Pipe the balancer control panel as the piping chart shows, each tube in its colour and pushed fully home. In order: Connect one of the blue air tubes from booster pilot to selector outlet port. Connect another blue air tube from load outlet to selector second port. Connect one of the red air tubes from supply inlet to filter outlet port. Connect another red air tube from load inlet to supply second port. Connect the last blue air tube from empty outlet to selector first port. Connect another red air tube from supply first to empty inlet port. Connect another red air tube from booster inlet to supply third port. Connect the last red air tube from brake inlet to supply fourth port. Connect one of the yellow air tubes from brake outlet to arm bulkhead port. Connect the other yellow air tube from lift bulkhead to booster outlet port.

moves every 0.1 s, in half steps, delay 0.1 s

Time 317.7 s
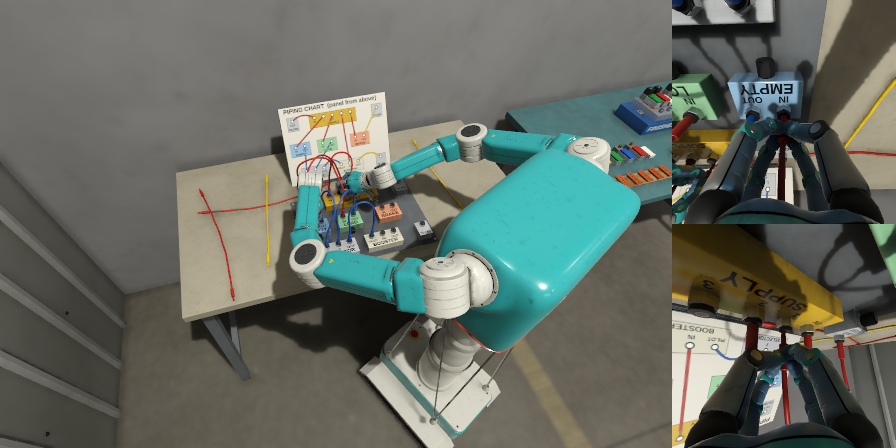C552 R508748489437566541422445469000t500498620i506500623m500512621r488500621e609687479 L481747453495598521451516415004t500507622i508500622m500490622r490500622e490690369

R504500498t500521482i463500462m500468473r532500473 Lt496484489i474490481m493537463r537492465
R504500501 Lt496484489i474490481m493537463r537492465
R504500501 Lt496484489i474490480m493537463r537492465
R506498500 Lt496484489i474490480m493537463r537492465
R506500500 Lt496484489i474490481m493537463r537492465
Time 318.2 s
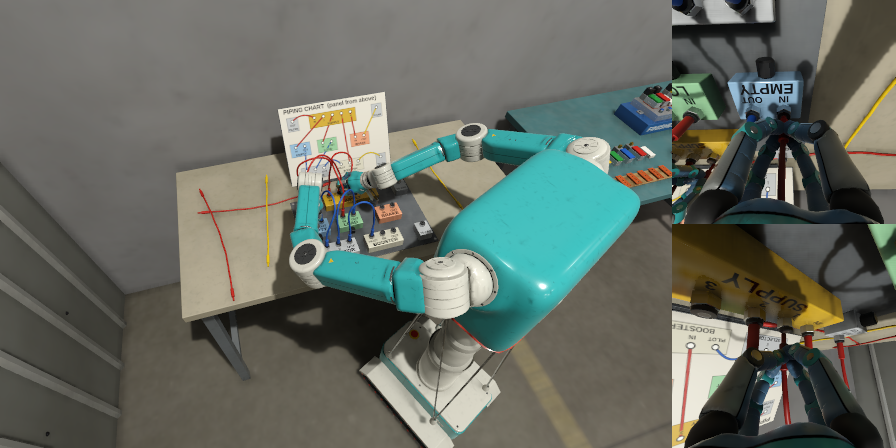C552 R509748489437566540422445469000t500499620i506500623m500512621r488500621e609687480 L481747453495598521451516415004t500507622i508500622m500490622r490500622e490690369

Lt496484489i474490481m493537463r537492465
R501502498t500519485i465500467m500471477r529500477 Lt496484489i474490480m493537463r537492465
R501504498t500521482i463500463m500468473r532500473 Lt496484489i474490480m493537463r537492465
Ri463500462 Lt496484489i474490480m493537463r537492465
Lt496484489i474490480m493537463r537492465
R503502497 Lt496484489i474490480m493537463r537492465
Lt496484489i474490480m493537463r537492465
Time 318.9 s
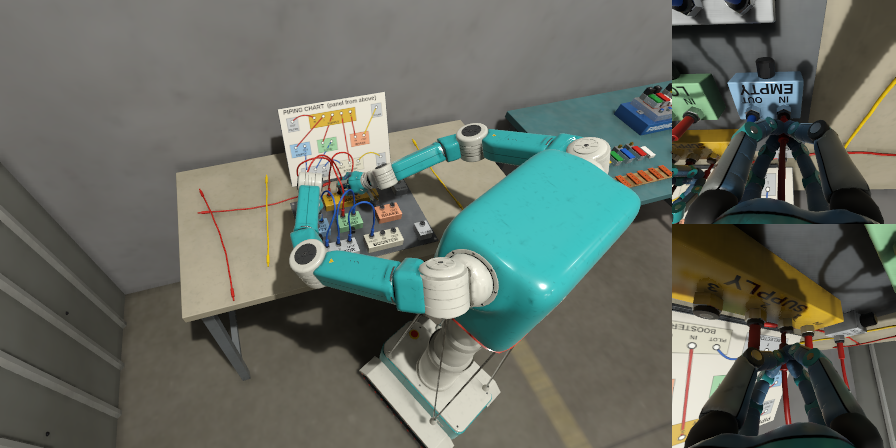C552 R509748489437566541422445469000t500499620i506500623m500512621r488500621e610687480 L481747453495598521451516415004t500507622i508500622m500490622r490500622e490690369

R503500497 Lt496484489i474490480m493537463r537492465
R504498493 Lt496484489i474490480m493537463r537492465
Lt496484489i474490480m493537463r537492465
Lt496484489i474490480m493537463r536492465
R500496497t500516488i468500473m500474481r526500481 Lt496484489i474490480m493537463r537492465
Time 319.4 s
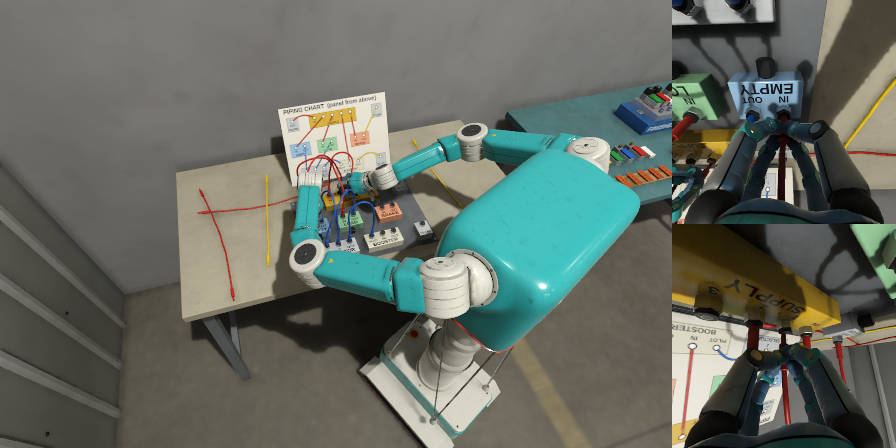C552 R510748488437566541422446469000t500499620i506500623m500512621r488500621e610687480 L481747453495598521451516415004t500507622i508500622m500490622r490500622e490690369

R500498497i469500474m500475482r525500482 Lt496484489i474490480m493537463r536492465
R498500499t500514490i470500476m500477484r523500484 Lt496484489i474490480m493537463r536492465
R500502500 Lt496484489i474490480m493537463r536492465
Rt500516488i469500473m500475482r525500482 Lt496484489i474490480m493537463r537492465
R501504498t500518486i466500469m500472479r528500479 Lt496484489i474490480m493537463r537492465
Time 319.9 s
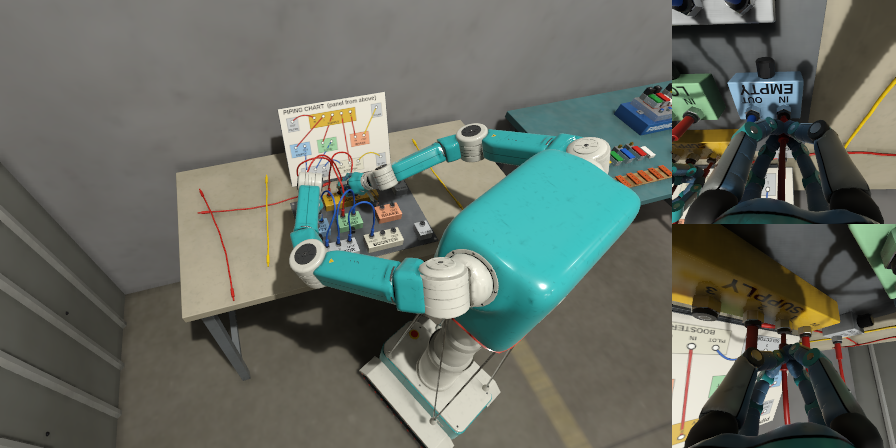C552 R509748488437566541422445469000t500499620i506500624m500512621r488500621e609688480 L481747453495598521451516415004t500507622i508500622m500490622r490500622e490690369

Rt500520483i463500464m500469474r531500474 Lt496484489i474490480m493537463r536492465
R503506500t500521482i462500462m500468473r532500473 Lt496484489i474490480m493537463r536492465
Lt496484489i474490480m493537463r537492465
R501504498 Lt496484489i474490480m493537463r537492465
R500502500 Lt496484489i474490480m493537463r536492465
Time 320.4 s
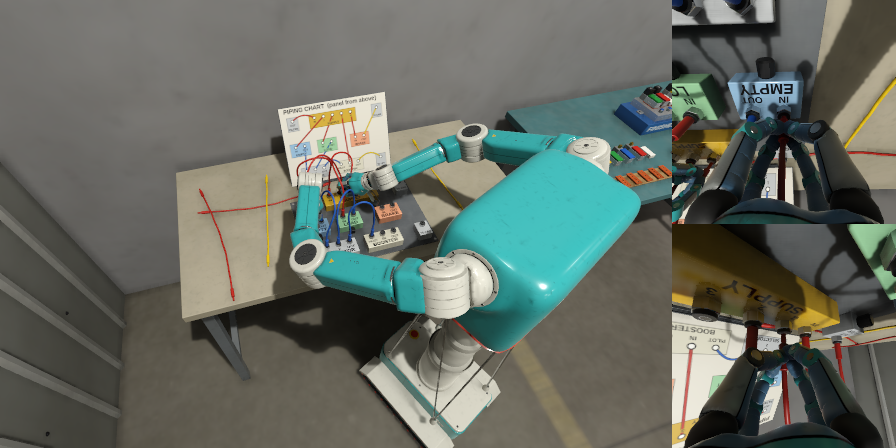C552 R509748488437566541422445469000t500499620i506500623m500512621r488500621e610688480 L482747453495598521451516415004t500507622i508500622m500490622r490500622e490690369

Lt496484489i474490480m493537463r536492465
Lt496484489i474490480m493537463r536492465
R503504500 Lt496484489i474490480m493537463r536492465
R503506500 Lt496484489i474490480m493537463r536492465
Lt496484489i474490480m493537463r536492465
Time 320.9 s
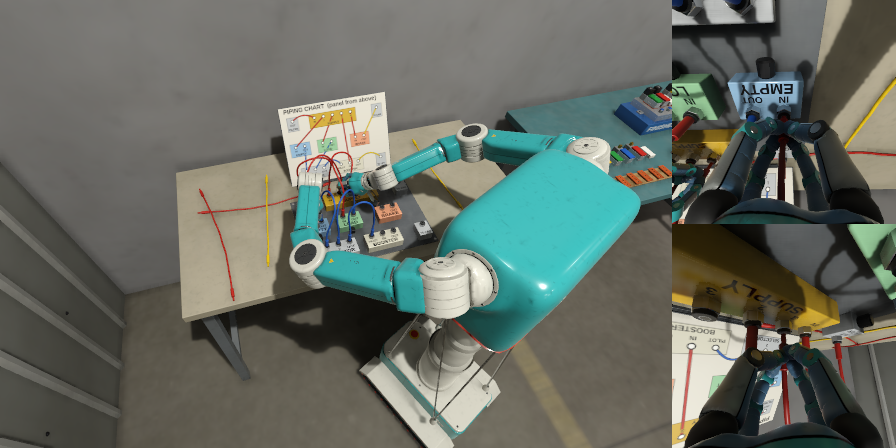C552 R509748488437566541422445469000t500499620i506500623m500512621r488500621e610688480 L482747453495598521451516415004t500507622i508500622m500490622r490500622e490690369

R500504497 Lt496484489i474490480m493537463r536492465
R498502499 Lt496484489i474490480m493537463r536492465
R500504500 Lt496484488i474490480m493537463r536492465
Lt496484488i474490480m493537463r536492465
Lt496484489i474490480m493537463r536492465
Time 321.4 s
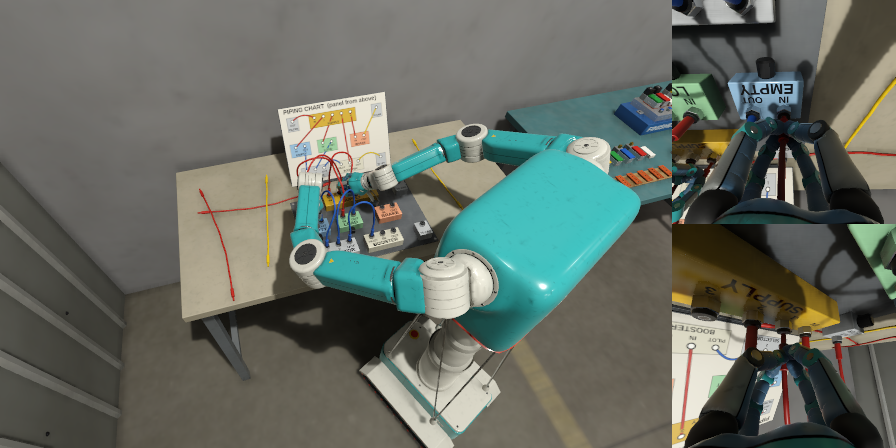C552 R509748488437566541422445469000t500499620i506500623m500512621r488500621e609688479 L482747453495598521451516415004t500507621i508500622m500490622r490500622e490690369

Lt496484489i474490480m493537463r536492465
R501504498 Lt496484489i474490480m493537463r536492465
R498502496 Lt496484489i474490480m493537463r536492465
R495500496 Lt496484489i474490480m493537463r536492465
Lt496484489i474490480m493537463r536492465
R495498493 Lt496484489i474490480m493537463r536492465
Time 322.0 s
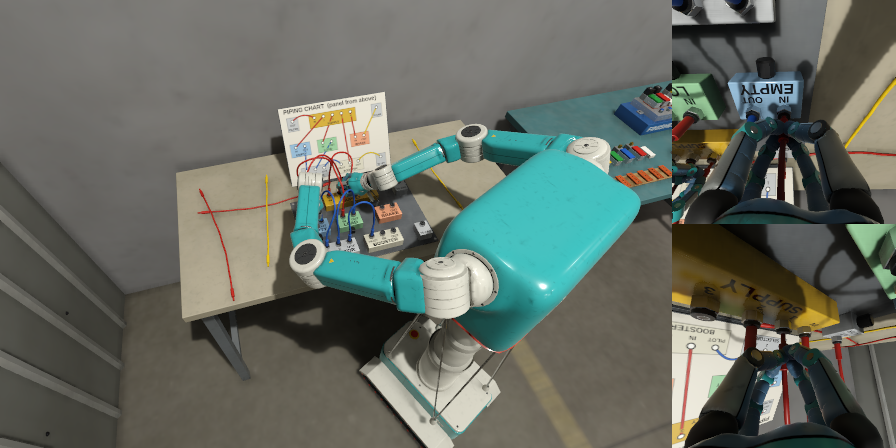C552 R509748488438566541422446469000t500499620i506500623m500512621r488500621e609688479 L482747453495598521451516415004t500507621i508500622m500490622r490500622e490690369

R492498494 Lt496484489i474490480m493537463r536492465
R492498494 Lt496484489i474490480m493537463r536492465
R495496496 Lt496484489i474490480m493537463r536492465
Lt496484489i474490480m493537463r536492465
Lt496484489i474490480m493537463r536492465
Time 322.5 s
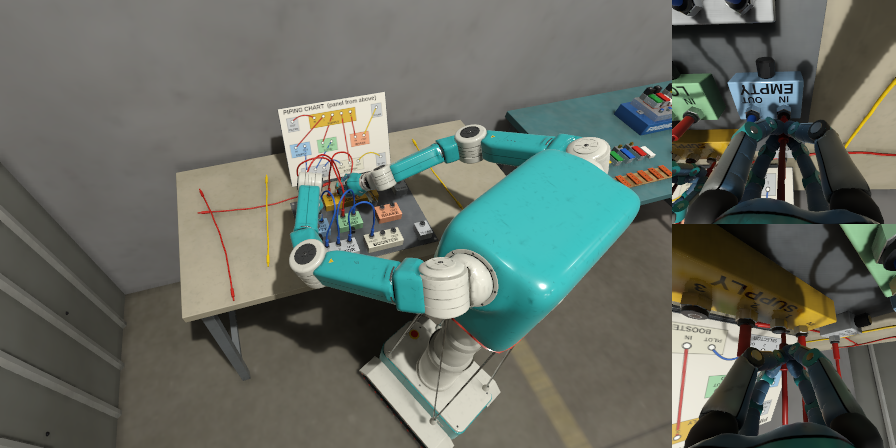C552 R508748487437567541422446469000t500499620i506500623m500512621r488500621e608688478 L481747453495598521451516415004t500507621i508500622m500490622r490500622e490690369

Rt500516488i468500472m500474481r525500481 Lt496484489i474490480m493537463r536492465
Rt500514490i470500476m500477484r523500484 Lt496484489i474490480m493537463r536492465
Lt496484489i474490480m493537463r536492465
R501500498 Lt496484489i474490480m493537463r536492465
R501504498i470500475 Lt496484489i474490480m493537463r536492465
R501506498 Lt496484489i474490480m493537463r536492465
Rt500517487i467500471m500474480r526500480 Lt496484489i474490480m493537463r536492465
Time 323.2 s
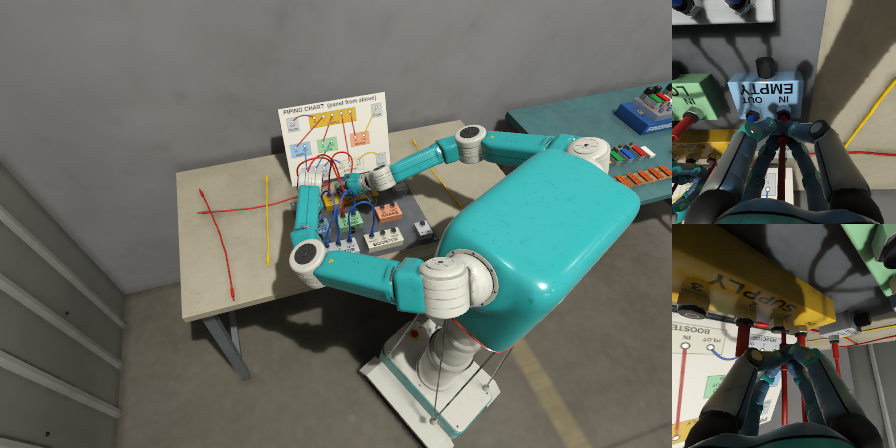C552 R508748487437566541422445469000t500499620i506500624m500512621r488500621e608688478 L482747453495598521451516415004t500507621i508500622m500490622r490500622e490690369

Rt500519484i464500466m500471476r529500476 Lt496484489i474490480m493537463r536492465
Rt500521482i462500462m500468473r532500473 Lt496484489i474490480m493537463r536492465
R503502500 Lt496484489i474490480m493537463r536492465
Lt496484489i474490480m493537463r536492465
R501502496 Lt496484489i474490480m493537463r536492465
R500500497 Lt496484489i474490480m493537463r536492465
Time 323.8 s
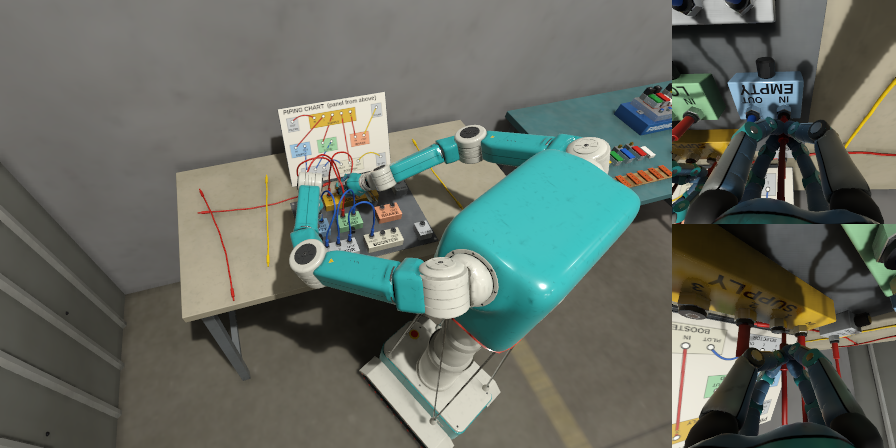C552 R508748487437566541422445469000t500499620i506500624m500512621r488500621e608688478 L482747453495598521451516415004t500507621i508500622m500490622r490500622e490690369

R498500499 Lt496484489i474490480m493537463r536492465
R498498499 Lt496484490i474490480m493537464r536492466
R500498500m500468472 Lt496484490i474490480m493537464r536492466
Lt496484489i474490480m493537463r536492465
R500502500t500516488i468500472m500474481r525500481 Lt496484489i474490480m493537463r536492465
Rt500514490i470500476m500477484r523500484 Lt496484489i474490480m493537463r536492465
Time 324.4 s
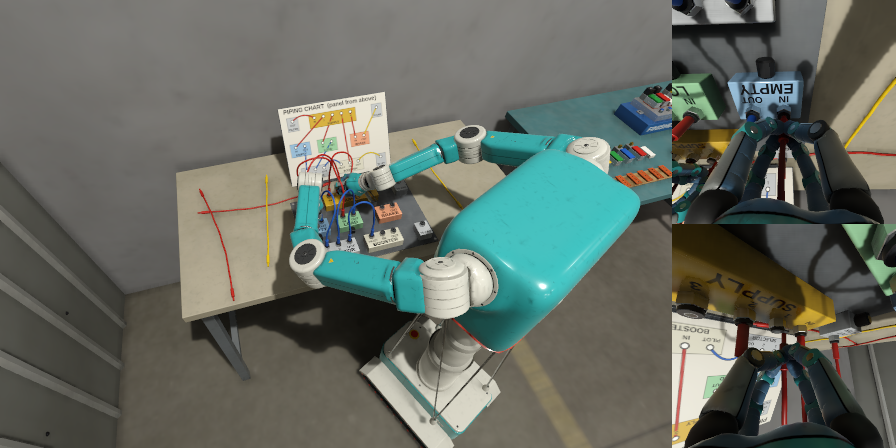C552 R507748487437566541422446469000t500499620i506500624m500512621r488500621e608688478 L481747453495598521451516415004t500507622i508500622m500490622r490500622e490690369

R502504501t500515488i469500473m500475481r525500482 Lt496484489i474490480m493537463r536492466
R502504501t500518486i466500469m500472478r528500479 Lt496484489i474490480m493537463r536492466
R504502501t500520483i463500464m500469474r530500475 Lt496484489i474490480m493537463r536492466
R506500502t500521482i462500462m500468472r532500473 Lt496484489i474490480m493537463r536492465
Lt496484489i474490480m493537463r536492465
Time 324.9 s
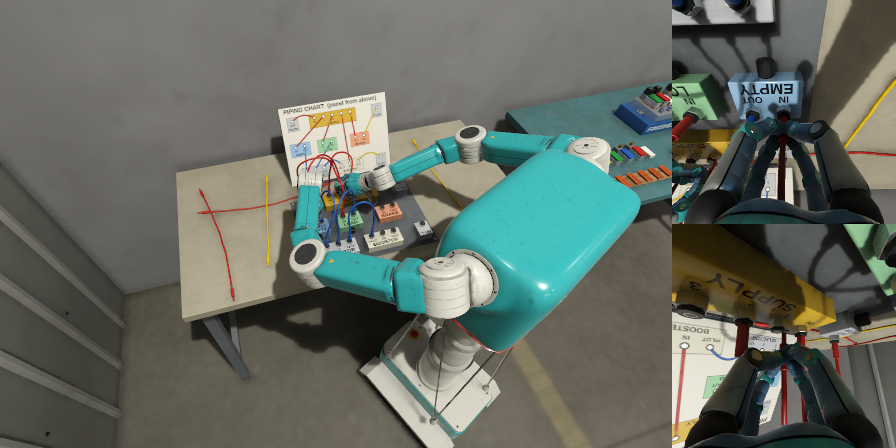C552 R508748487437566540422445469000t500499620i506500624m500512621r488500621e608688478 L481747453495598521451516415004t500507622i508500622m500490622r490500622e490690369

R503498500 Lt496484489i474490480m493537463r536492466
R505498497 Lt496484489i474490480m493537463r536492466
R503500497 Lt496484489i474490480m493537463r536492466
R501502498t500516488i468500472m500474481r525500481 Lt496484489i474490480m493537464r536492466
R500504497t500515488i469500473m500475481r524500482 Lt496484489i474490480m493537464r536492466
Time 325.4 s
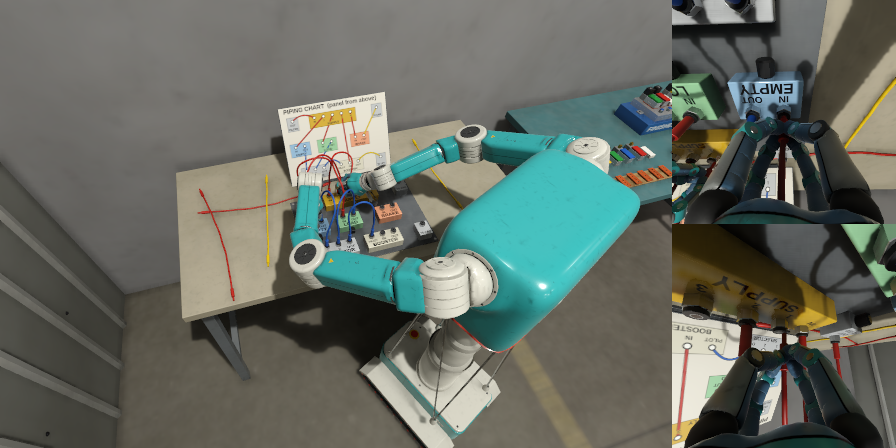C552 R508748487437566541422445469000t500499620i506500624m500512621r488500621e608688478 L481747453495598521451516415004t500507622i508500622m500490622r490500622e490690369

Rt500517486i466500469m500472478r528500479 Lt496484489i474490480m493537464r536492466
Rt500520483i463500464m500469474r530500475 Lt496484489i474490480m493537463r536492466
R502500494t500521482i462500462m500468472r532500473 Lt496484489i474490480m493537464r536492466
R501502493 Lt496484489i474490480m493537464r536492466
R498500496 Lt496484489i474490480m493537464r536492466
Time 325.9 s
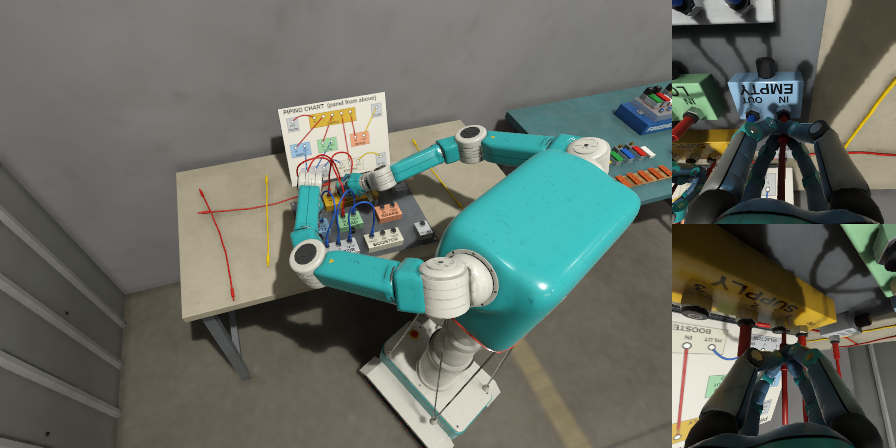C552 R508748487437566541422446469000t500499620i506500624m500512621r488500621e608688478 L481747453495598521451516415004t500507622i508500622m500490622r490500622e490690369

R497498495 Lt496484489i474490480m493537464r536492466
Lt496484489i474490480m493537464r536492466
R495498496 Lt496484489i474490480m493537464r536492466
R496496499 Lt496484489i474490480m493537464r536492466
R498498499 Lt496484489i474490480m493537464r536492466
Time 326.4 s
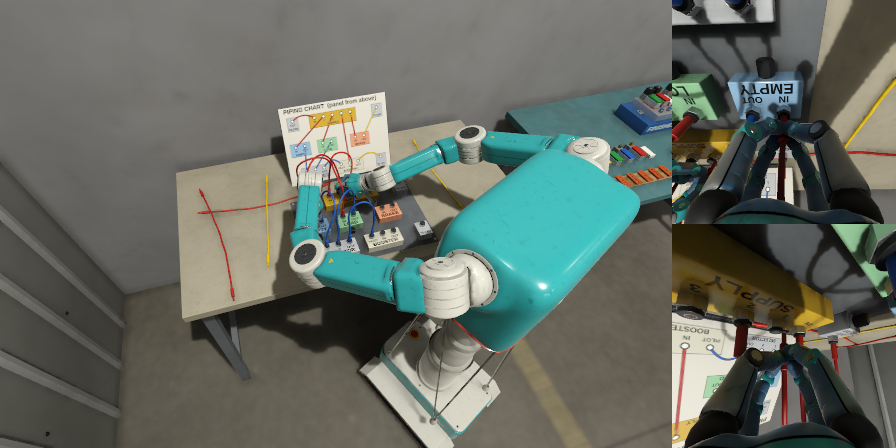C552 R507748486437567541422446469000t500499620i506500624m500512621r488500621e607688477 L481747453495598521451516415004t500507622i508500622m500490622r490500622e490690369

R502500501t500518485i465500467m500471477r529500477 Lt496484489i474490480m493537464r536492466
R503502500t500514490i470500476m500477484r523500484 Lt496484489i474490480m493537464r536492466
R503502500 Lt496484489i474490480m493537464r536492466
R501504498i470500475 Lt496484489i474490480m493537464r536492466
R501506498 Lt496484489i474490480m493537464r536492466
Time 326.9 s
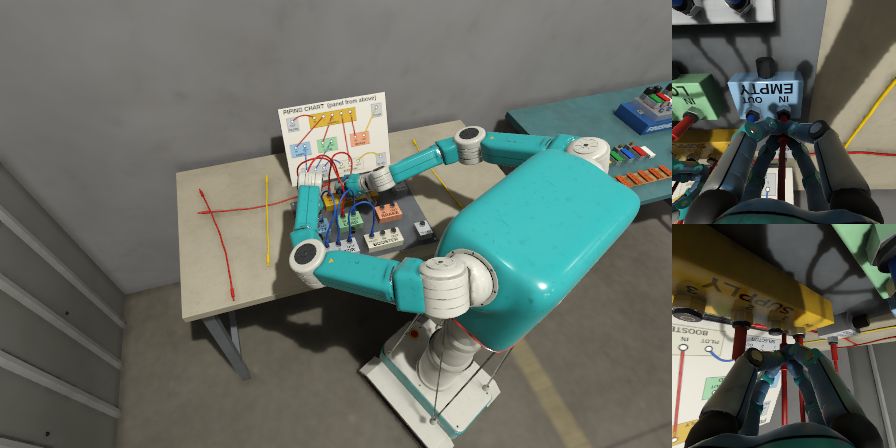C552 R507749486437567541422446469000t500499620i506500624m500512621r488500621e608689477 L481747453495598521451516415004t500507622i508500622m500490622r490500622e490690369

R501506498 Lt496484489i474490480m493537464r536492466
R501504498 Lt496484489i474490480m493537464r536492466
R501504498 Lt496484489i474490480m493537464r536492466
R503506500 Lt496484489i474490480m493537464r536492466
R503506500 Lt496484489i474490480m493537464r536492466
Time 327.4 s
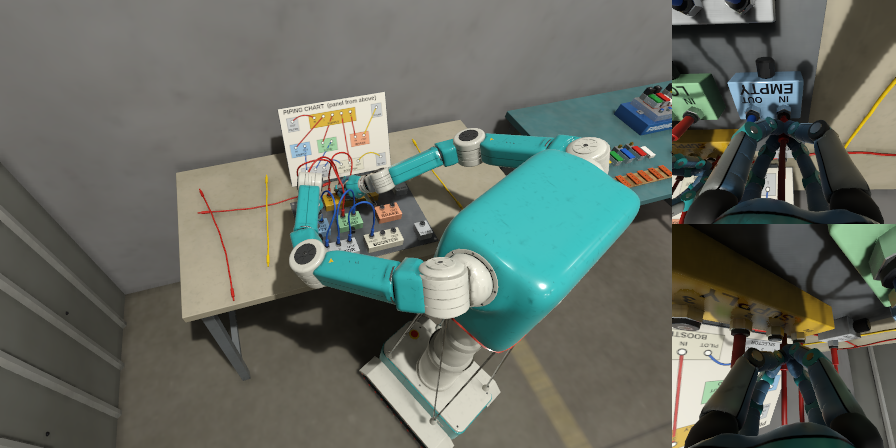C552 R507751486437566541422446469000t500499620i506500624m500512621r488500621e607690476 L481747453495598521451516415004t500507622i508500622m500490622r490500622e490690369

R500504500t500516487i467500470m501473479r526501480 Lt496484489i474490480m493537464r536492466
R500506500500500500500t500518485i464500466m500470476r529501477 Lt496484489i474490480m493537464r536492466
Rt500520482i462500461m500468472r532500473 Lt496484489i474490480m493537464r536492466
R503508500499500502500 Lt496484489i474490480m493537464r536492466
R503510500502500501500 Lt496484489i474490480m493537464r536492466
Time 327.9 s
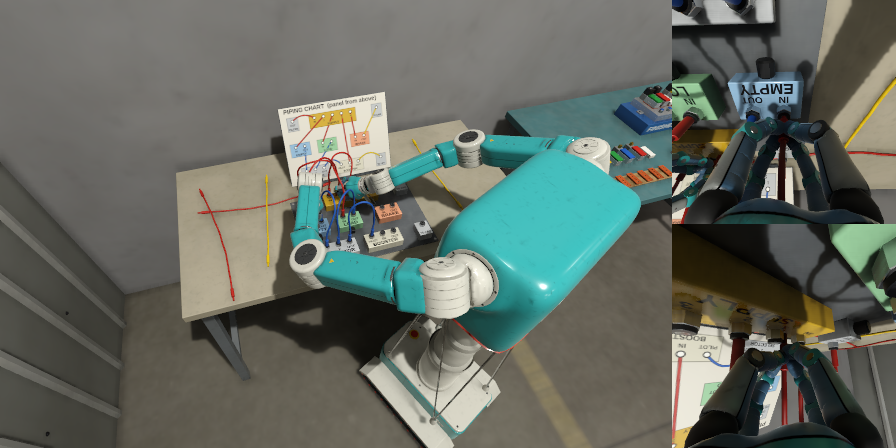C552 R507751486437566541423445468000t500499620i506500624m500512621r488500621e608691476 L482747453495598521451516415004t500507622i508500622m500490622r490500622e490690369

Lt496484489i474490480m493537464r536492466
R501510498500500500500 Lt496484489i474490480m493537464r536492466
R503508500502500501500 Lt496484489i474490480m493537464r536492466
R500498500500500500500 Lt496484489i474490480m493537464r536492466
Lt496484489i474490480m493537464r536492466
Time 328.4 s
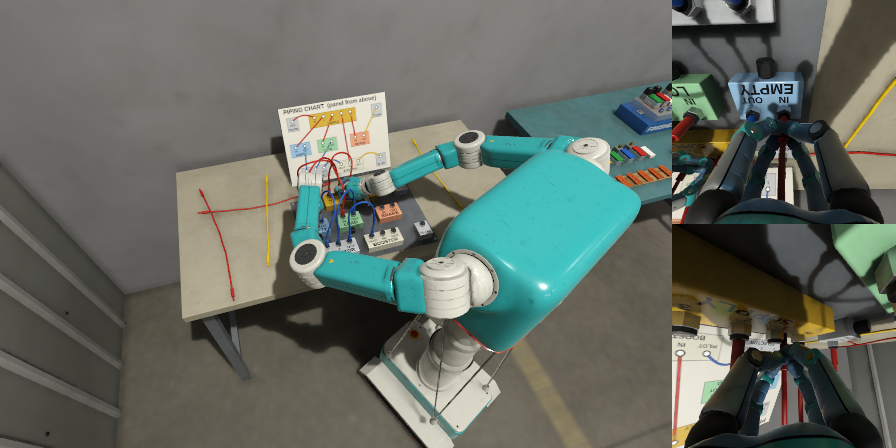C552 R507751486435563542424444467000t500499619i506500624m500512621r488500621e608691476 L482747453495598521451516415004t500507622i508500622m500490622r490500622e490690369

Lt496484489i474490480m493537464r536492466
Lt496484489i474490480m493537464r536492466
Lt496484489i474490480m493537464r536492466
Lt496484489i474490480m493537464r536492466
R501502498 Lt496484489i474490480m493537464r536492466
R501506498 Lt496484489i474490480m493537464r536492466
R501510498 Lt496484489i474490480m493537464r536492466
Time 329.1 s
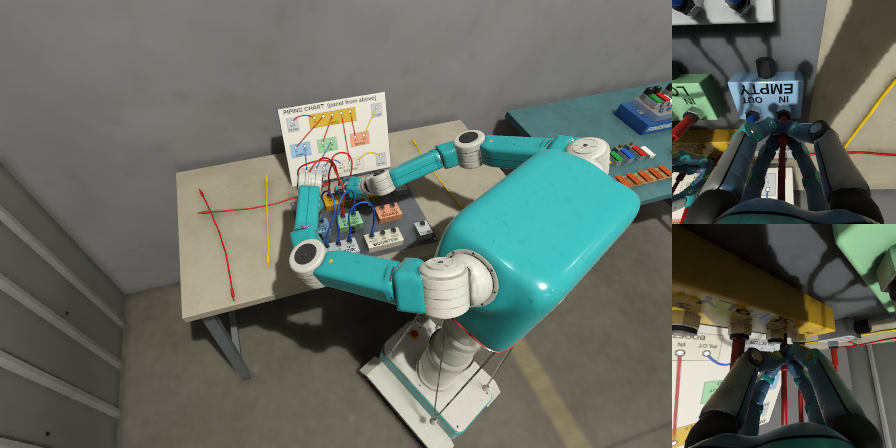C552 R507751486435564542424444467000t500499619i506500624m500512621r488500621e608691476 L481747453495598521451516415004t500507622i508500622m500490622r490500622e490690369

R501516498 Lt496484489i474490480m493537464r536492466
R501520498 Lt496484489i474490480m493537464r536492466
R501524498 Lt496484489i474490480m493537464r536492466
R501528498 Lt496484489i474490480m493537464r536492466
R501532498 Lt496484489i474490480m493537464r536492466
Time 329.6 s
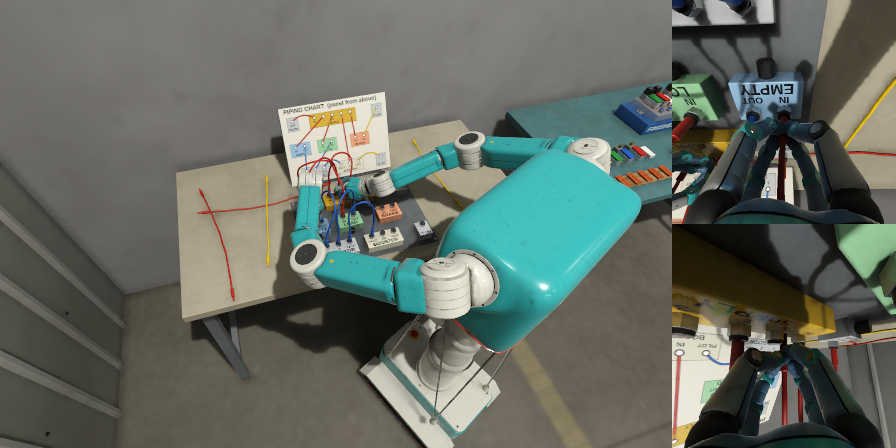C552 R507752486435563542424444467000t500500619i506500623m500513621r488500621e608692475 L482747453495598521451516415004t500507622i508500622m500490622r490500622e490690369

R504530498i462500462 Lt496484489i474490480m493537464r536492466
R504526498 Lt496484489i474490480m493537464r536492466
Lt496484489i474490480m493537464r536492466
Lt496484489i474490480m493537464r536492466
Lt496484489i474490480m493537464r536492466
L499502502t496484489i474490480m493537464r536492466
L499506502t496484489i474490480m493537464r536492466
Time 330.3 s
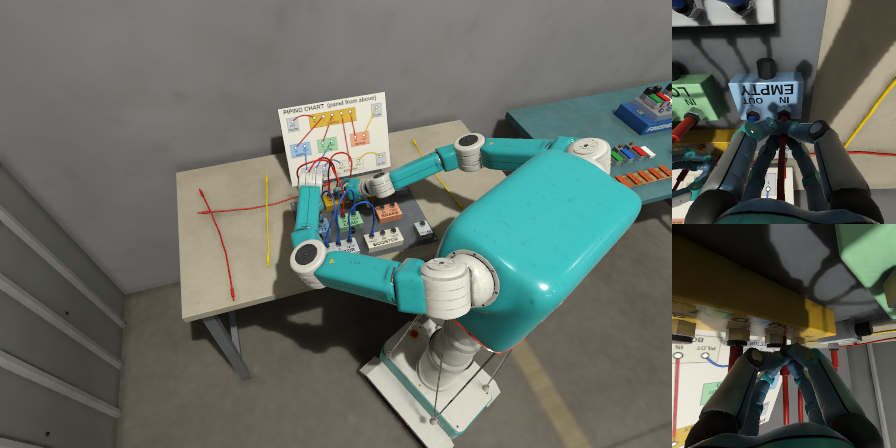C552 R506753486434562542425443467000t500500619i506500623m500513621r488500621e608693474 L482747453495598522451516415004t500507622i508500622m500490622r490500622e490690369

L499510502t496484489i474490480m493537464r536492466
L500516500t496484489i474490480m493537464r536492466
L498520499t496484489i474490480m493537464r536492466
L498522499t496484489i474490480m493537464r536492466
L498526499t496484489i474490480m493537464r536492466
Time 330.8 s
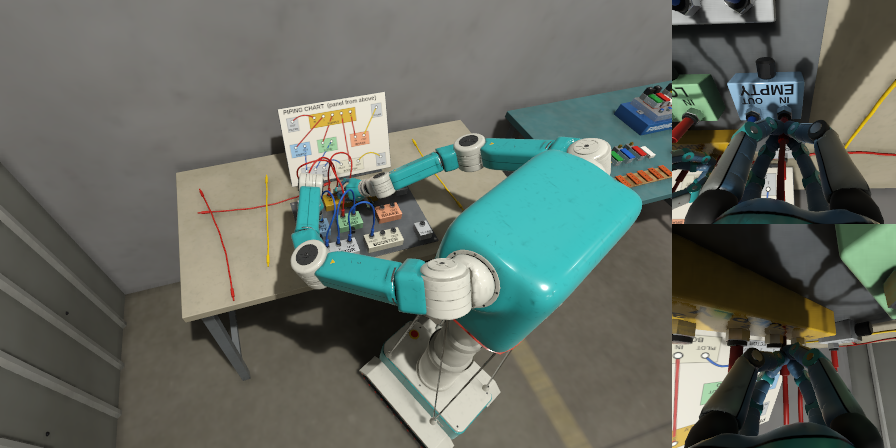C552 R506753486434562542425443467000t500500619i506500623m500513621r488500621e607693474 L482747453494597522450517415004t500507622i507500622m500490622r490500622e490691369

L498530499t496484489i474490480m493537464r536492466
L500530500t496484489i474490480m493537464r536492466
L500532500t500476480i465500466m500535468r536500467
R497502503500500500500 L497502503500500500500
L499500502498500499500
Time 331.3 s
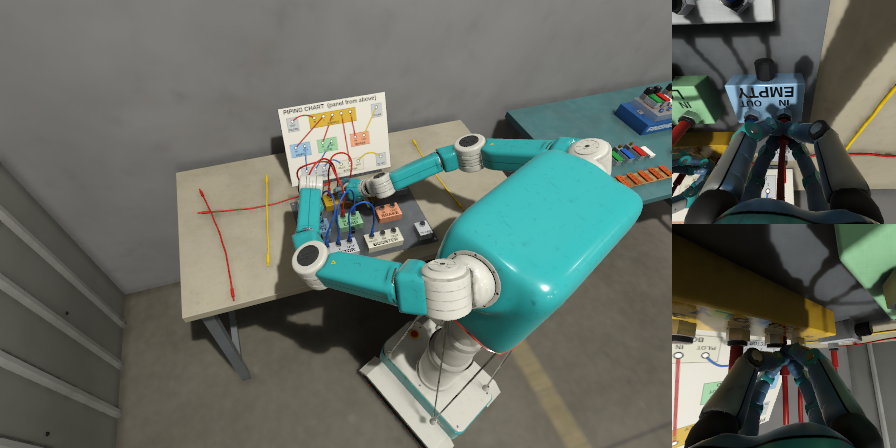C552 R506753486434562543425443466000t500500619i506500623m500513621r488500621e608693474 L482748453494597523450517415004t500506621i507500622m500489622r490500622e490691369

hold
hold
hold
hold
R500498500500500500500 L500498500
hold
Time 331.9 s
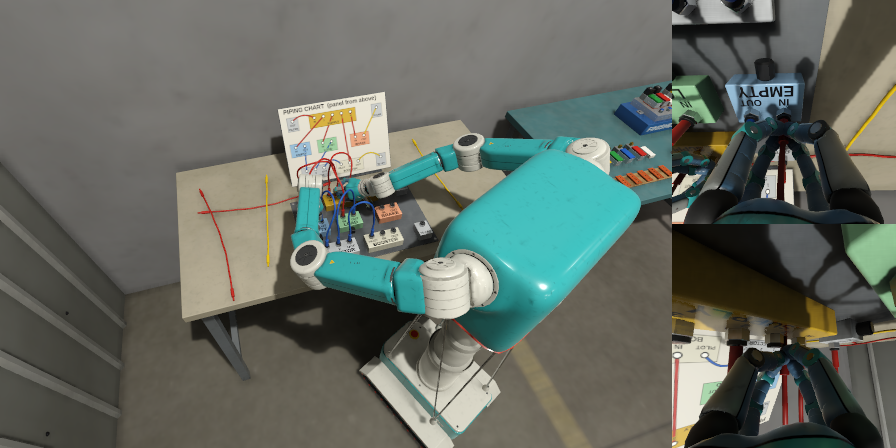C552 R506753487434562542425443466000t500500619i506500623m500513621r488500621e608693474 L481748453495597522451517415003t500506621i507500622m500489622r490500622e490691369

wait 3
L501498498
Ri463500462
hold
Rt500519482i464500463 Li466500467
Rt500517484i467500466m500469474r530500475 Lt500486490i477500483m500525484r525500483
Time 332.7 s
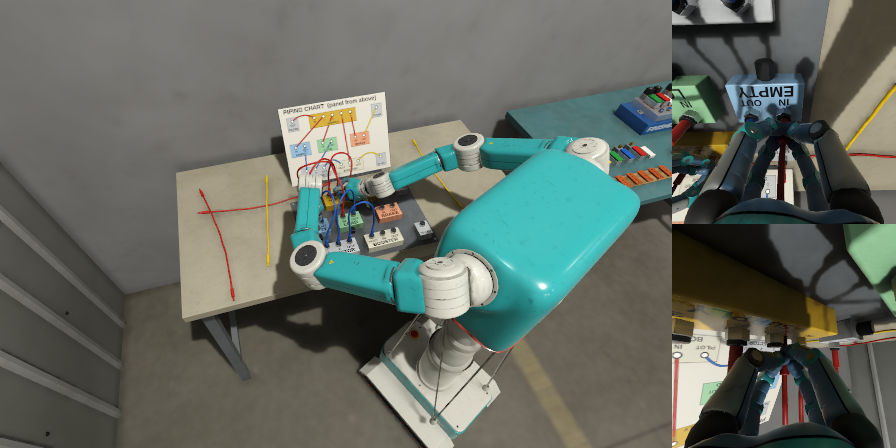C552 R506753487434562542425443466000t500500619i506500623m500513621r488500621e608693475 L481748453495597522451517415003t500506621i507500622m500489622r490500622e490691369

Rt500503493i482500483m500481487r517500487 Lt500498498i496500498m500505498r505500498
Rt500483501i509500498m500502499r497500499 Lt500502500i502500500m500499500r499500500
Rt500476503i523500502m500513502r485500502 Lt500503500i503500500m500498500r498500500
Rt500475505i523500504m500515503r484500503 Lt500503499i504500499m500497499r498500499
R503498500t500481504i517500503 Lt500507500i508500500m500495499r495500499
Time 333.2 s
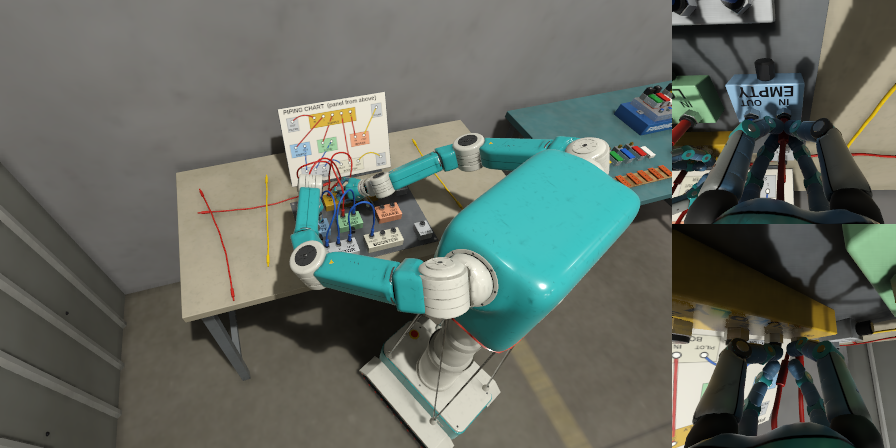C552 R506752486434562542425443466022t500485618i522500624m500521622r478500622e608693474 L482748453495597522451517415010t500510621i510500622m500486623r487500623e490691369

Rt500483506i507500501m500506501r495500501 L500498500t500512502i513500501m500488500r488500500
Rt500483506i502500500m500501500 Lt500511502m500490501
Rt500482507i500500499 Lm500494501r493500501
Rt500481507i499500499
Rt500479508 Lt500502500
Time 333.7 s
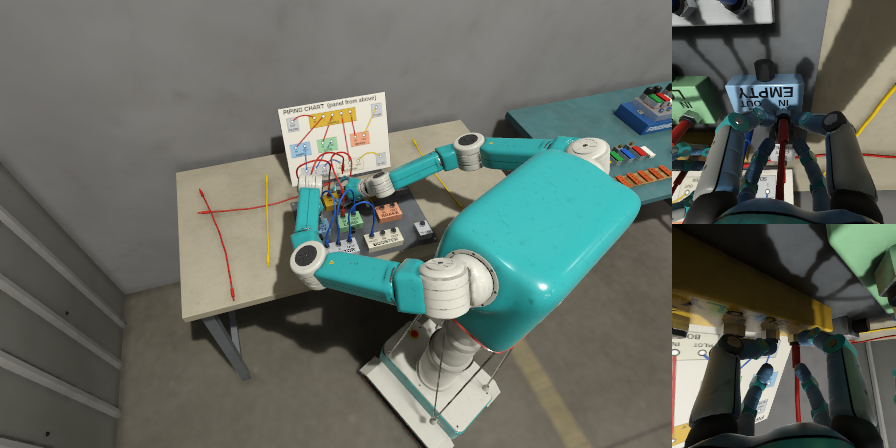C552 R506751486433562542425443466033t500480619i528500624m500527623r473500623e608692475 L481748453495597522451517415033t500522623i522500623m500476623r476500623e490691369

Rt500479507i499500500
Rt500477507i499500500 Li501500500
Rt500477506
R510506506t500476507
R531492495498500496500t500475506 L501500498
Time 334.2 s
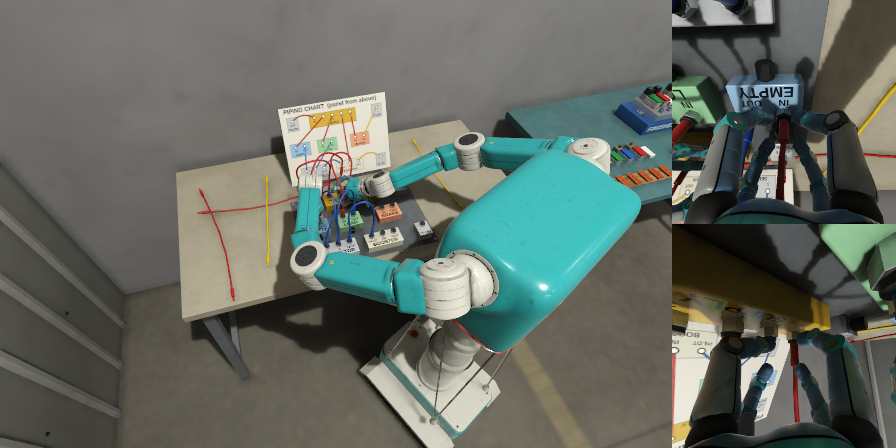C552 R506751485433562542426443466036t500477622i527500624m500527623r473500623e608692475 L481748453495597522451517415034t500524623i524500623m500476623r476500623e490691369

R551466483497494495500t500476505 L504500495
R559426471497482495500t500496500 L505496491
R568400469496472492500t500511498e558428580 L505492488502498501500
R579398478496468489500t500516497 L503492487
R589404491495466488500t500512497 L505492488503500500500
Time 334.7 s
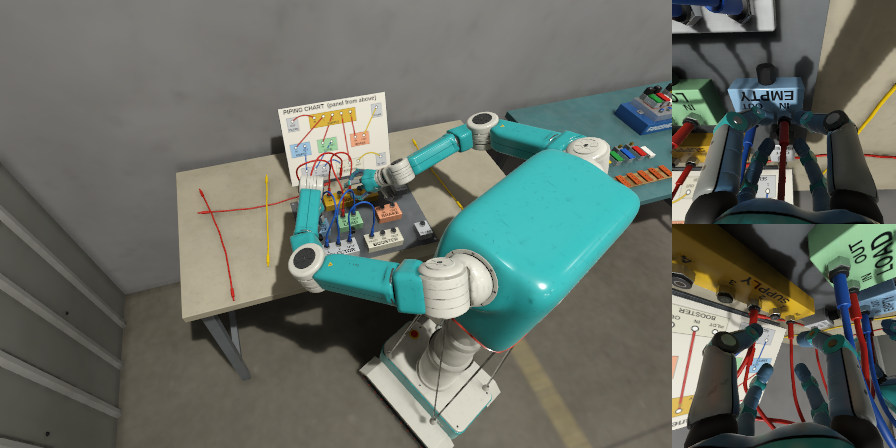C552 R522733479432568528428447455046t500467625i527500624m500527623r473500623e622679493 L482748451494597523451517414034t500524623i524500623m500476623r476500623e489692366

R595410499496466486500 L506492490504500501500
R598410502498466487500 L506492490
R600412503498466487500 L505492488
R600414503498466487500 L505492488502500501500
R602416500499466486500e597402512 L505492488
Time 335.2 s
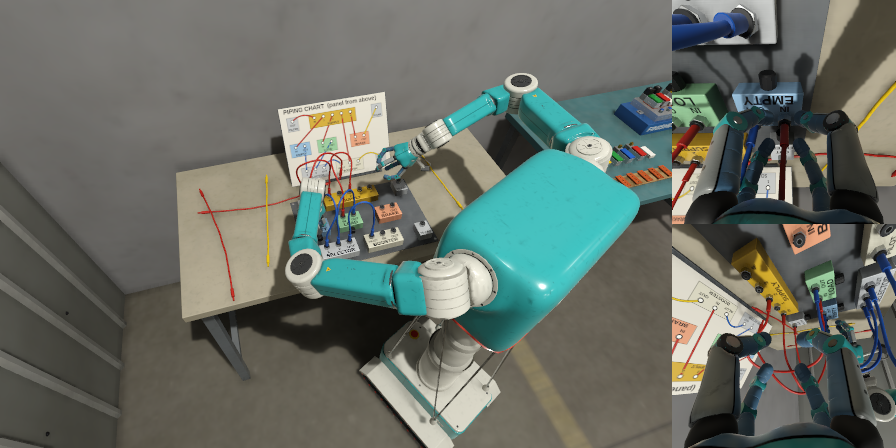C552 R548711480435576506439453436040t500473624i527500624m500527623r473500623e647655505 L483746448493597525451518415034t500524623i524500623m500476623r476500623e488692363

R603416498500468487500 L505490488503498503500m500501500
R605418494500468487500 L506490487
R606422490500468487500 L506490487503500500500
R606422490502470488500 L505490488503500500500
R594430488503472490500 L503492490
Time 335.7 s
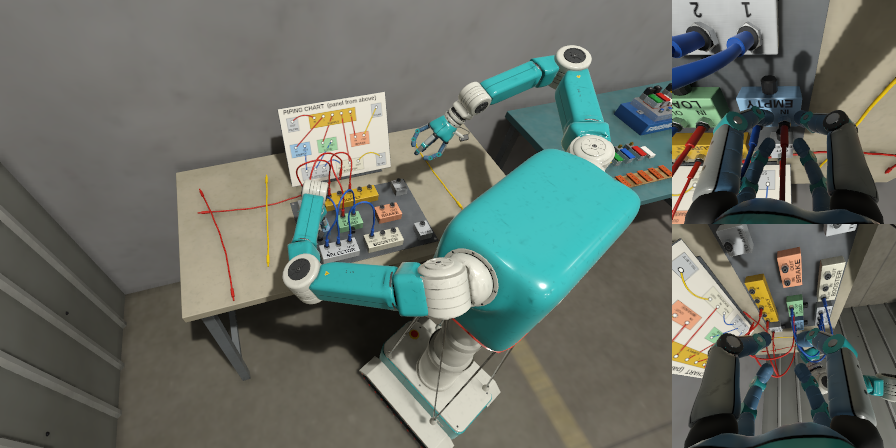C552 R575691478445583490454460421040t500473624i527500624m500527623r473500623e674637503 L484745446492596526452520414033t500524623i524500623m500477623r476500623e487692359

R567450489502480491500 L504494493502500501500
R539472494501488496500
R515488497 L501498498m500499500
hold
hold
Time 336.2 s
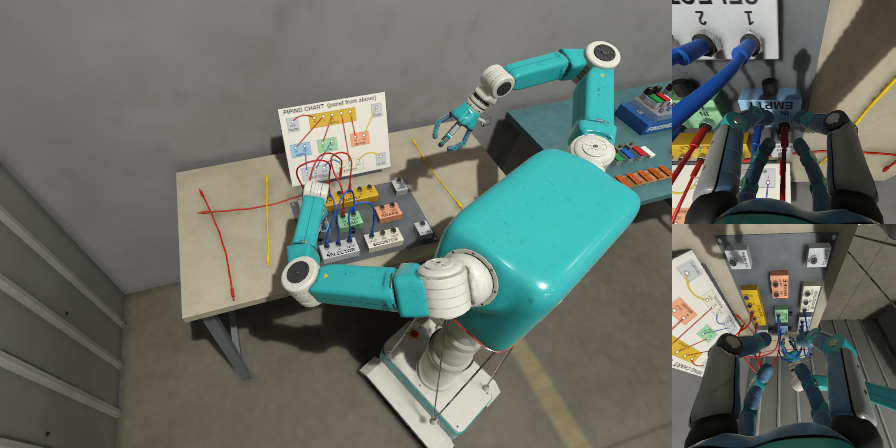C552 R585684477449585486461462416040t500473624i527500624m500527623r473500623e683634500 L484744445492596527452520414034t500524623i524500623m500477623r476500623e486692358

L496500507
L493504518503500500500
L491506526
L490504531
L491502526
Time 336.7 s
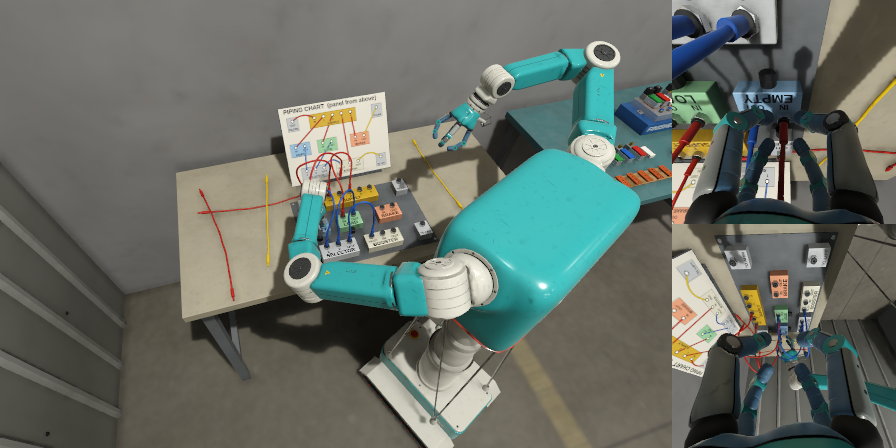C552 R585684477449585486461462416040t500473624i527500624m500527623r473500623e683634500 L482746451492596528452521415034t500524623i524500623m500476623r476500623e488692362

L494498519
L498498509
hold
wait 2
Lt500497500i496500500m500504500r504500500
Lt500496500r505500500
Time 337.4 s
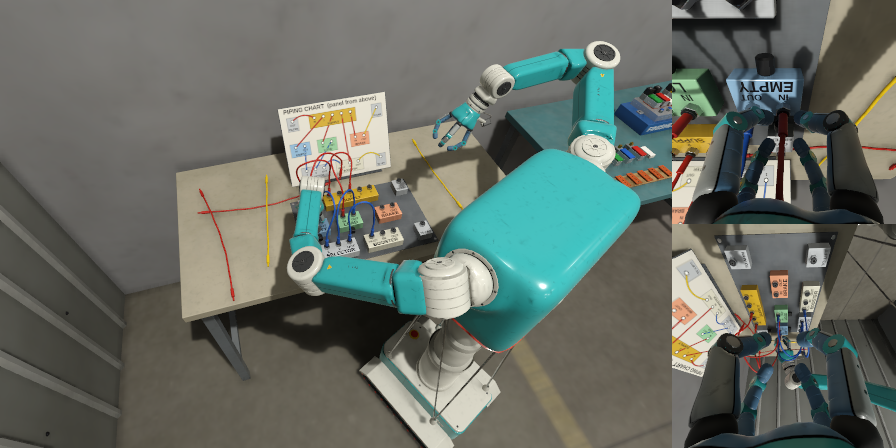C552 R585684477449585486461462416040t500473624i527500624m500527623r473500623e683634500 L481746453492596528452521415034t500524623i524500623m500476623r476500623e489692365

Li496500500m500504500r505500500
Lt500496501i495500500m500505500r506500500
Lt500496500i495500500m500505500r505500499
Lt500496500i495500500m500505500r506500500
Lt500495500i495500500m500505500r505500500
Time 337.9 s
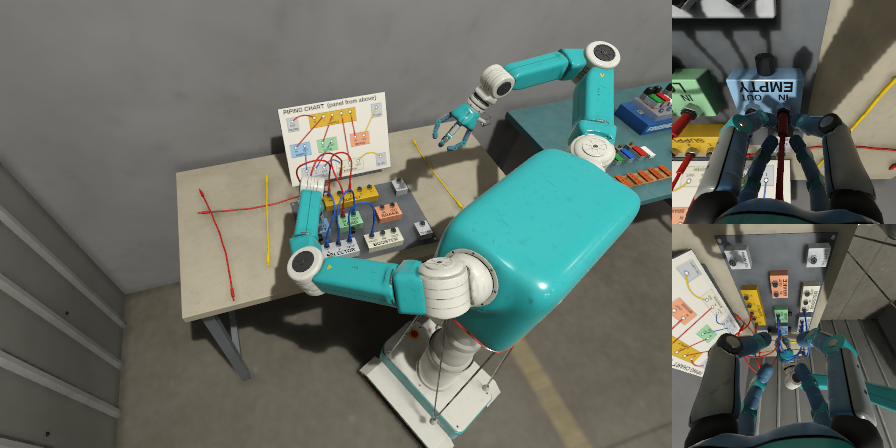C552 R585684477449585486461462416040t500473624i527500624m500527623r473500623e683634500 L481746453492596528452521415021t500517623i517500623m500483623r484500623e489692365

Lt500495500i495500500m500505500r505500500
Lt500495500i495500500m500505500r506500500
Lt500495500i495500500m500501500r506500500
Lt500495500i495500500r500500499
Lt500495500i494500500r500500499
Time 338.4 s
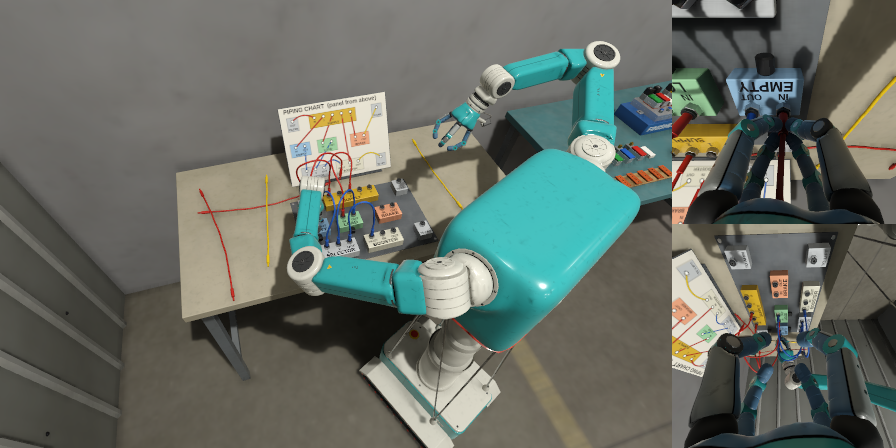C552 R585684477449585486461462416040t500473624i527500624m500527623r473500623e683634500 L481746453492596528452521415010t500510623i511500624m500486624r489500625e489692365

Li499500499
Lt500490494i484500490m500518491r520500490
Lt500482487i473500479m500529480r531500479
Lt500481485i471500477m500531477r532500476
Lt500481486m500530478
Li472500478m500531478r532500476
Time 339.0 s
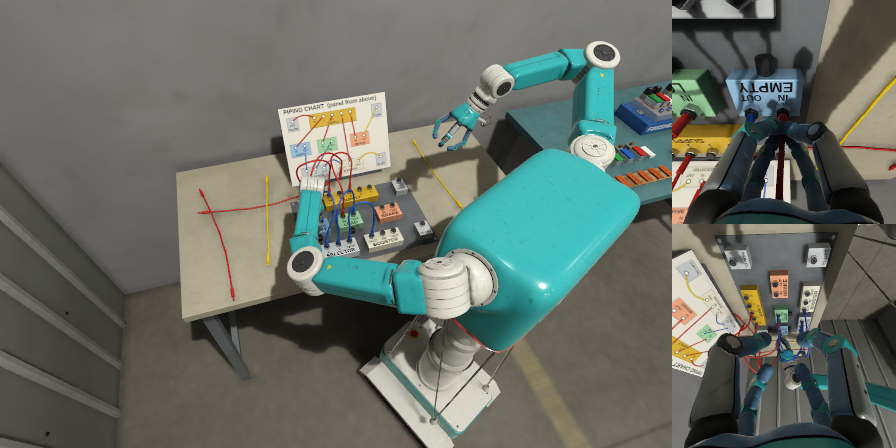C552 R585684477449585486461462416040t500473624i527500624m500527623r473500623e683634500 L481746453492596528452521415004t500506622i507500622m500488623r490500623e489692365

hold
hold
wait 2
L502494501
hold
hold
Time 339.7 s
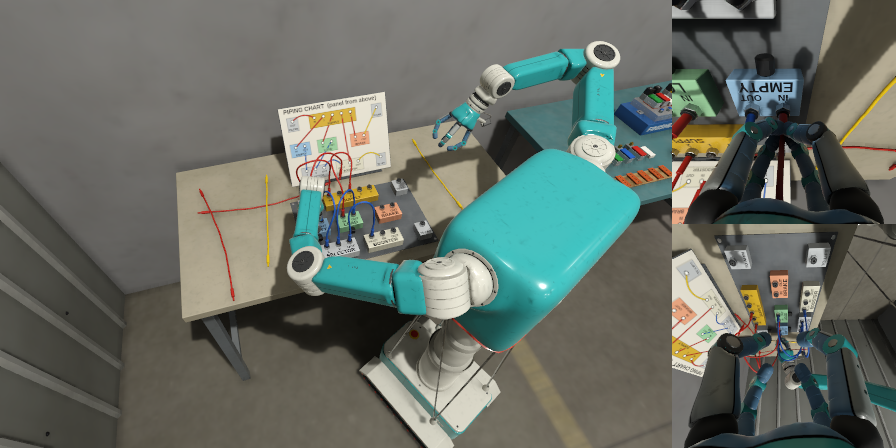C552 R585684477449585486461462416040t500473624i527500624m500527623r473500623e683634500 L481746453492596528452521415004t500506622i507500622m500488623r490500624e489692365

hold
L502498501
L502502501
L501506498t500480485i470500475m500532475r533500473
L501512498t500478483i467500471m500535471r536500469
L501516498t500476480i465500467m500537467r539500465
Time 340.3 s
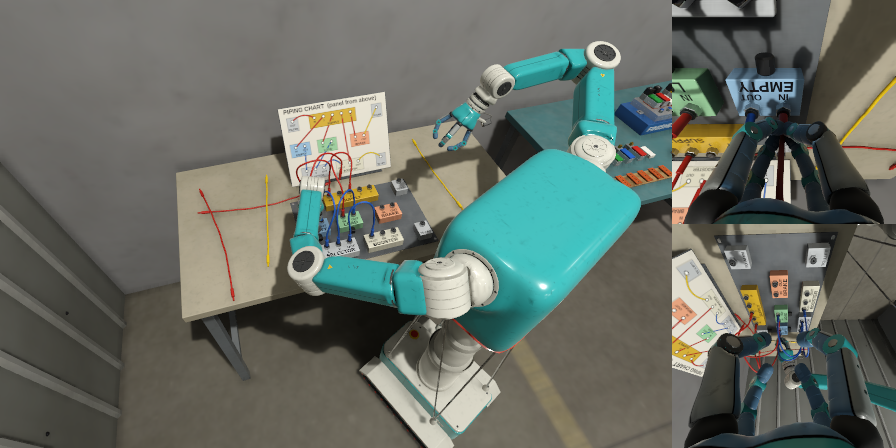C552 R585684477449585486461462416040t500473624i527500624m500527623r473500623e683634500 L481746453492596528452521415004t500506622i507500622m500488623r490500623e489692365

L501520498i464500466m500538465r539500463
L500526500t500476480m500538466
L500530500
L500534500
L499500502498500499500
